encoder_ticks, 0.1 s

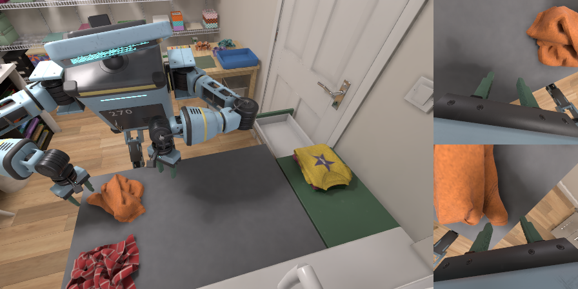R joints 115 54 -101 127 -101 80 20, 399 -222 831, 1 0 -100, 81 -59 1, 59. L joints 112 38 -82 124 84 -92 44, 417 119 913, 7 -7 -100, -65 -76 1, 49. Torso joints 384. Base. Camera 906 203 1553, -67 15 -73, 22 97 0
3356,2667,901,3498,901,2960,2280,59,3326,2483,1114,3457,3009,1002,2554,49,384,0,0,2048

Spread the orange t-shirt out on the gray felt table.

3323,2657,887,3485,862,2938,2279,46,3326,2483,1114,3456,3009,1002,2554,49,384,0,0,2048
